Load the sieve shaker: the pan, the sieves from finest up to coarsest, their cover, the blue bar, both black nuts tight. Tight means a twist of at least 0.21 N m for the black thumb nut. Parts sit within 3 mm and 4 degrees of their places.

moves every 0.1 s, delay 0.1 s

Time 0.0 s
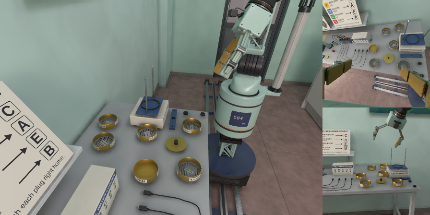C533 R559571423454586477515533593176e643441535

hold
B497500500
B488500500
B475500500
B463500500
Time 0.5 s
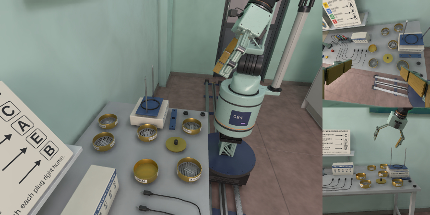C533 R560571426454586477516533593176e643441537

B454500500
B447500500
B443500500
B441500500
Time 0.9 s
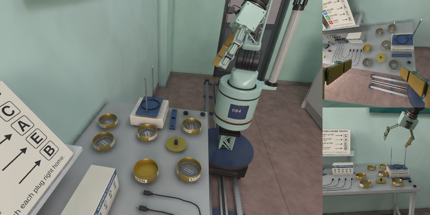C533 R564571447454586477515533593176e647441556

B443500500
B447500500
B454500500
B463499500
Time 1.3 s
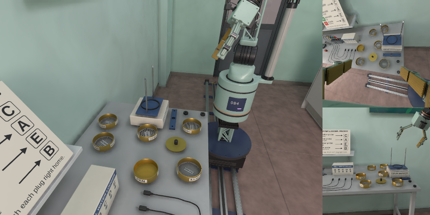C533 R569571471454586477515534593176e652441581

B473499500
B485501500
hold
hold
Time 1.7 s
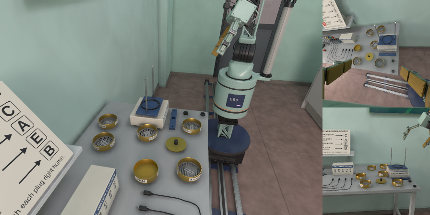C533 R571571481454585476515534593176e654441594

hold
hold
hold
hold
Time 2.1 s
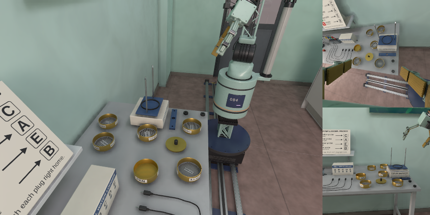C533 R571571480454586477515533593176e654441593

R493507492501501499500
R485516482501502497500
R478525472501504495500
R474528469500506494500
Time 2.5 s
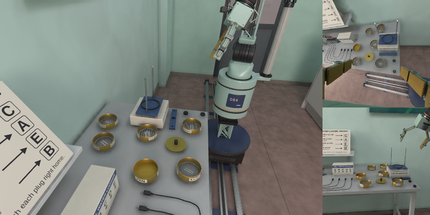C533 R566576475456587479519532593176e651441586

R471531465494511489500
R472531465487517484500
R474527468483518484500
R475524469482518485487
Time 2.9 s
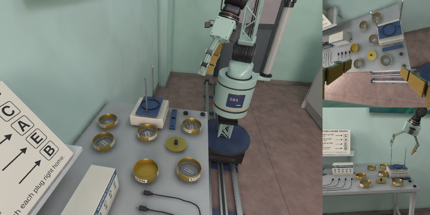C533 R554589460470593477544535583176e636445564

R477522471483518487500
R478521473483518489500
R479520474484518490500
R479519476485518491500
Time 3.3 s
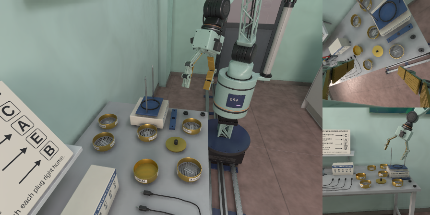C533 R544599448480591463572539558163e622450553

R480519475486517492500
R480518475487518493486
R479519473488521494500
R478521471488523494478
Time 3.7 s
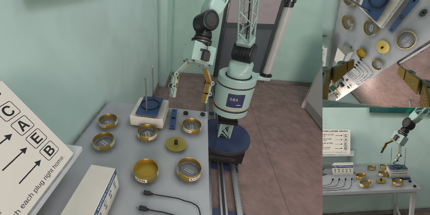C533 R536607438480586454587537532163e611456544

R475524468489525494500
R472526465490527494480
R472526463490529495500
R472523464491529495500
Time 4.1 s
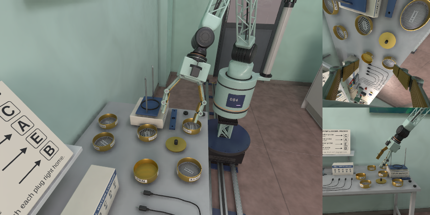C533 R523621423469582451595527486133e601465530

R477517469492524497500
R482510475493518498500
R484506477493516499500
R484511478494516499493
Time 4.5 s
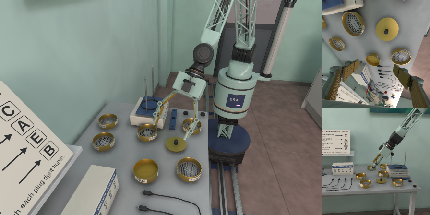C533 R514630412459579454586517452133e596475516

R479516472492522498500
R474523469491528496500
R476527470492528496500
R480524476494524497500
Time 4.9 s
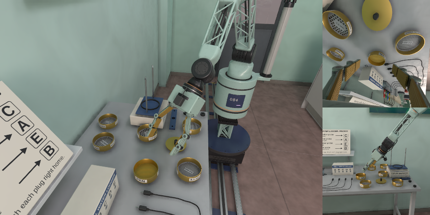C533 R504640401449578462565505424126e592486502

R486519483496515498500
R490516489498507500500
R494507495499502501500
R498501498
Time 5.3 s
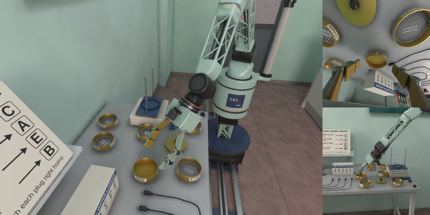C533 R499649395445578470548500412126e589498491

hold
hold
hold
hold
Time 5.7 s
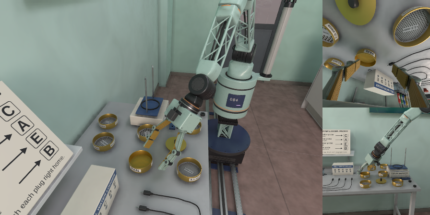C533 R498649395445578470548500412126e589499490

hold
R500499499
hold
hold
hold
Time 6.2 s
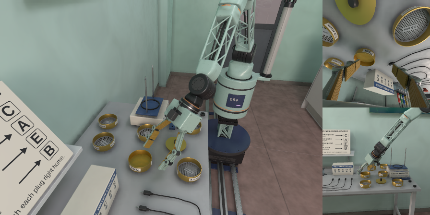C533 R498649394445578470548500412126e589499490

R493503507
R485506515
R480508520
R481508520
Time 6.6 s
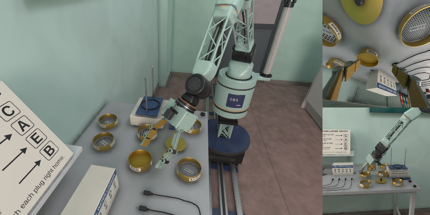C533 R495650397445578470548500412126e587499491

R482512516
R484517510
R488519503
R492517498
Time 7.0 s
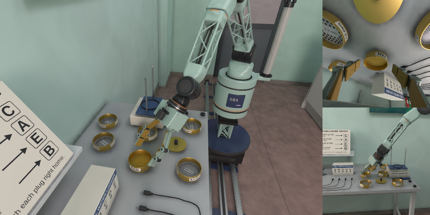C533 R486657405445578469548500413126e580502494

R495516496
R496513497
R498507499
hold
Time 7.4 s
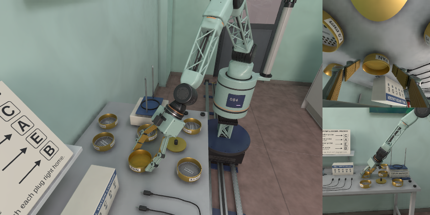C533 R484663403445578470548500412126e577507491

hold
R500499499500500500466
hold
R500500500
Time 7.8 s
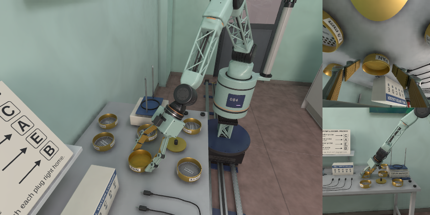C533 R484663403445578470548500412123e577508491

hold
hold
hold
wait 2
R501489502500501500500
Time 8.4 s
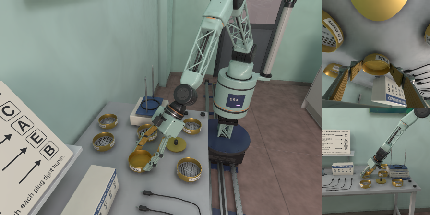C533 R484663403445578470548500412105e577508491

R503476507500502500500
R509467520500505500500
R513467532500508500500
R516470539501510500500
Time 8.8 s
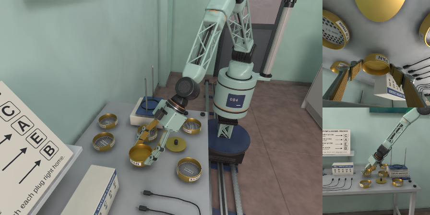C533 R486654407444577471545499411105e580500495

R518475544502511499500
R519480547502512499500
R519481548502513499500
R518484548502513499500
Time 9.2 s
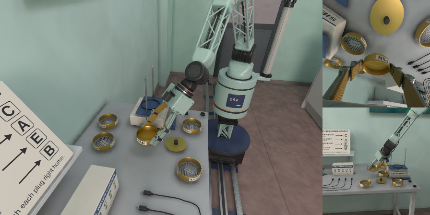C533 R494642425440577478532498405105e589486505

R518485549503514499500
R518487550502514500500
R518489550502513500500
R517492551502513499500
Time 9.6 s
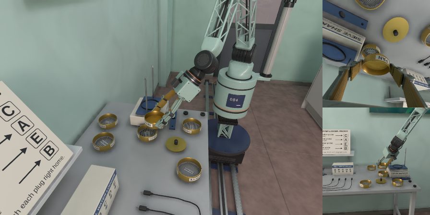C533 R502635446437577490514498401105e597476513

R516494552503514499500
R513497553503514499500
R509500553502514499500
R501503550502513499500
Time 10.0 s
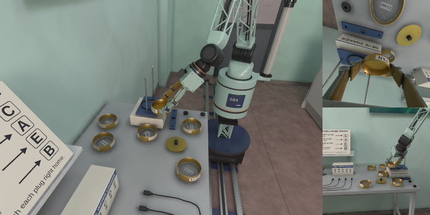C533 R509632468437577501496498400105e602469521

R494506544502511499500
R487506529502507500500
R485503515
R490502506501502500500
